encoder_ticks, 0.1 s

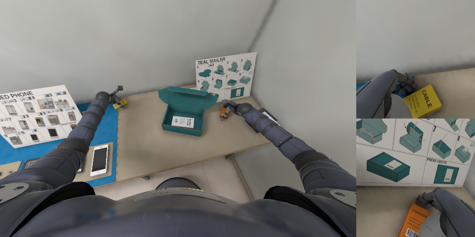R joints 30 43 -47 80 28 -45 61, 606 -305 840, 8 23 -97, 94 -33 0, 96, tips 15 -10 124, 21 104 125, 4 104 125, -12 105 122, -28 103 102. L joints 34 30 -21 53 20 -46 48, 671 428 840, 15 -19 -97, -78 -63 0, 72, tips 15 -4 124, 21 -91 126, 4 -91 125, -13 -91 122, -27 -93 108. Torso joints 810. Base. Head 1 57. Camera 119 1 1508, 54 1 -84, 2 -100 0
2387,2537,1515,2958,2369,1539,2737,96,15,-10,124,21,104,125,4,104,125,-12,105,122,-28,103,102,2435,2389,1811,2656,2277,1522,2598,72,15,-4,124,21,-91,126,4,-91,125,-13,-91,122,-27,-93,108,810,0,0,2048,2060,2700

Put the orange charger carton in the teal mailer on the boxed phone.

2386,2533,1516,2954,2362,1538,2743,96,15,-10,124,21,103,125,4,105,125,-12,105,122,-28,103,102,2436,2388,1810,2654,2274,1522,2600,72,15,-3,124,21,-91,126,4,-91,125,-13,-91,122,-27,-93,109,810,0,0,2048,2058,2699
